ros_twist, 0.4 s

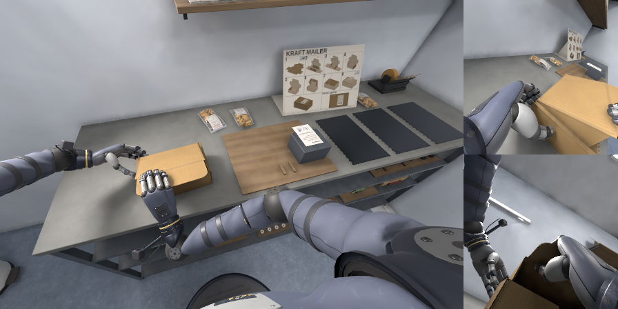R 480 142 954, 98 19 -5, 4 2 100, 0, tips 16 43 123, 21 57 124, 4 55 127, -13 56 122, -27 57 109. L 592 196 896, -42 -70 -58, -86 51 0, 64, tips 15 -8 124, 21 -89 125, 4 -85 125, -12 -86 122, -28 -88 109. Base. Head -16 50. Camera 124 -21 1421, 62 -17 -77, -27 -96 0

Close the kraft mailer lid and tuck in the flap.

right_twist: {linear: {x: -0.010, y: 0.001, z: 0.002}, angular: {x: 0.00, y: 0.00, z: 0.00}}
right_gripper: {position: 0.000}
right_thumb: {thumb_x: 0.000, thumb_y: -0.018, thumb_z: 0.007}
right_index: {index_x: 0.000, index_y: 0.007, index_z: 0.002}
right_middle: {middle_x: -0.001, middle_y: 0.015, middle_z: 0.006}
right_ring: {ring_x: -0.001, ring_y: 0.009, ring_z: 0.003}
right_little: {little_x: 0.000, little_y: 0.003, little_z: 0.001}
left_twist: {linear: {x: 0.000, y: 0.000, z: 0.000}, angular: {x: 0.00, y: 0.00, z: 0.00}}
left_gripper: {position: 0.048}
left_thumb: {thumb_x: 0.000, thumb_y: 0.000, thumb_z: 0.000}
left_index: {index_x: 0.000, index_y: 0.006, index_z: 0.000}
left_middle: {middle_x: 0.000, middle_y: 0.000, middle_z: 0.000}
left_ring: {ring_x: 0.000, ring_y: 0.000, ring_z: 0.000}
left_little: {little_x: 0.000, little_y: 0.000, little_z: 0.000}
cmd_vel: {linear: {x: 0.000, y: 0.000}, angular: {z: 0.000}}
head: {pan: 0.00, tilt: 0.00}
